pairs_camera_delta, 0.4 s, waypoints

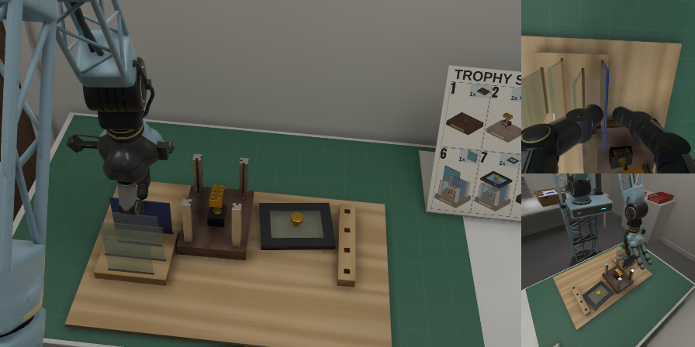R -221 43 1157, -2 64 77, 12 -76 64, 11, tips 0 -18 176, 30 124 157, 0 16 178, -30 122 159. Camera 963, 3 -72 -70

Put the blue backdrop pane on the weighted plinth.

position x=+0 y=+4 z=+0 rotation rx=+0.2 ry=-0.4 rz=-0.4 grip=-11 thumb thumb_x=+0 thumb_y=+8 thumb_z=+0 index index_x=+0 index_y=+1 index_z=+0 middle middle_x=+0 middle_y=-9 middle_z=+0 ring ring_x=+0 ring_y=+3 ring_z=-2
